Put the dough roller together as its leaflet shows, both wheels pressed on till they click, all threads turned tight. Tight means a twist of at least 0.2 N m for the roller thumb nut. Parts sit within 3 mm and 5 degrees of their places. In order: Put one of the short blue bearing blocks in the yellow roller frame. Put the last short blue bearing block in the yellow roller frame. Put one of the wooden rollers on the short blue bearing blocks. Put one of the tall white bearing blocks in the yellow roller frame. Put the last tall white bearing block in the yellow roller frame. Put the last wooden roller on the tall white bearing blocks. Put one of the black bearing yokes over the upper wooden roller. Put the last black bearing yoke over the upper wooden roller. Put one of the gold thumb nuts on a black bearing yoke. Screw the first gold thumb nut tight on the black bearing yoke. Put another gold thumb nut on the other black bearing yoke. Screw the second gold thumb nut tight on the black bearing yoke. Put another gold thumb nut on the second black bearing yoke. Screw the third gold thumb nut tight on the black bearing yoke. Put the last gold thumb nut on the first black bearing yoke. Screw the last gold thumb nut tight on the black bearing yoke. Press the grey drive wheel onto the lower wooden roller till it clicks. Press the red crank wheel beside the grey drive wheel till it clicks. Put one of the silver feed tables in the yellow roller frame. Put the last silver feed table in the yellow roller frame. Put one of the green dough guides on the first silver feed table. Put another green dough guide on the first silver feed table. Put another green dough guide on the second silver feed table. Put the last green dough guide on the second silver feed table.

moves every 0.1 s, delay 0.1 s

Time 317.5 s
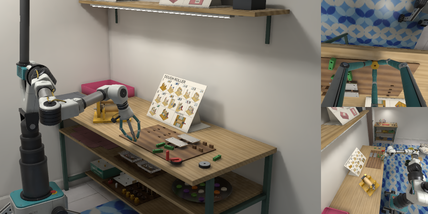C517 R463706767525595521477485596020t500485699i515509699m485509699e371645696

hold
R498492502e501503501
R498486506500499500500e505500502
R496480520500494501500e514495504
R493477537499488501500e525487507
R490476556498478502500e540477513
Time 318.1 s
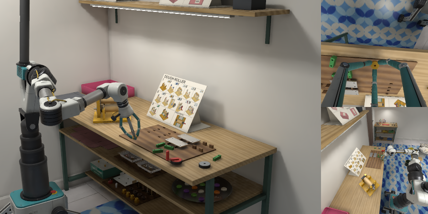C517 R462702768524595522476485596020t500485699i515509699m485509699e373645696

R488474570497470502500e552467520
R487472578496462503500
R487471582495456503500
R487472582495452502500
R487473581494450502500e562443553
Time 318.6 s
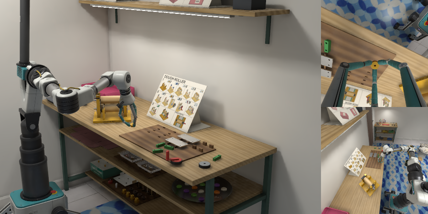C517 R458693794512596524440487579020t500485699i515509699m485509699e393631705

R486473579494449501500
R487473578494449500500
R486474576494449499500i488491495m512494496
R486475575495449498500e541457575
R486475575495449497500e535462578
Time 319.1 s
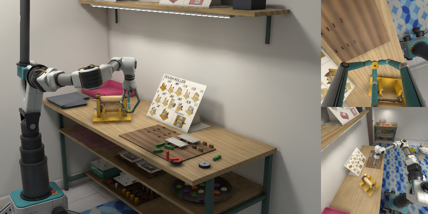C517 R453683825495598518403491524020t500485699i515509699m485509699e417609729

R485475576496448496500e529466581
R484475577496448496500t500510497i487491495m512492496e524472583
R484475578496448495500t500511496i485490494m513491495e518476584
R483473581497449495500t500512496i484489493m515491494e512479585
R482473583498450494500e507484586
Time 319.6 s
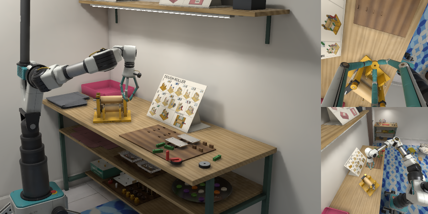C517 R448673854492599506411495456020t500485699i515509699m486509699e429595762

R482472584499453494500e501487584
R482473582500457495500e496490581
R483478572500465496500
R486485560501473496500
R490499541501481497500i483491493
